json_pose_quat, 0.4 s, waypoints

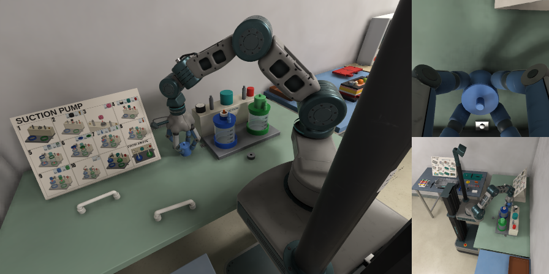R 489 223 41, 0 0 -100, 72 -70 0, 42, tips 0 -31 158, 32 0 157, 0 31 158, -31 0 157. Base. Camera -130 376 534, 75 -30 -59, -43 -90 -9
{"arm": {"position": [0.489, 0.223, 0.041], "rotation": [0.000, 0.921, 0.389, 0.000], "gripper": 0.042, "thumb": [0.000, -0.031, 0.158], "index": [0.032, 0.000, 0.157], "middle": [0.000, 0.031, 0.158], "ring": [-0.031, 0.000, 0.157]}, "base": [0.000, 0.000, 0.000]}

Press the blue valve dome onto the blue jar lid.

{"arm": {"position": [0.489, 0.221, 0.058], "gripper": 0.025, "thumb": [0.000, -0.018, 0.152], "index": [0.014, 0.000, 0.150], "middle": [0.000, 0.010, 0.149], "ring": [-0.013, 0.000, 0.149]}}
